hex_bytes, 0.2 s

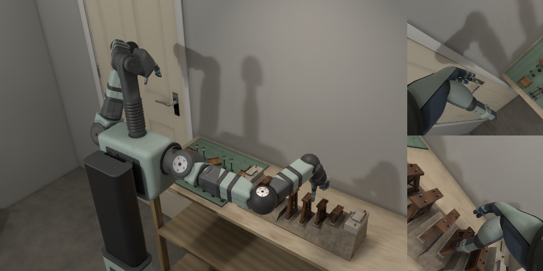R 387 1059 1255, 1 100 0, 61 -1 79, 72, tips 13 -3 104, 20 82 105, 6 82 105, -8 34 55. L -291 782 1824, 0 100 0, -60 0 -80, 81, tips 13 10 103, 18 -89 104, 3 -89 105, -11 -90 102. Base. Camera 2092, -3 52 85, 100 6 0

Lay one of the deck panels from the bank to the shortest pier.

A4B8A675580680C7681A1800800800800800800800800800800800800800800800800800800000800800800800800800800800800800800800800800800
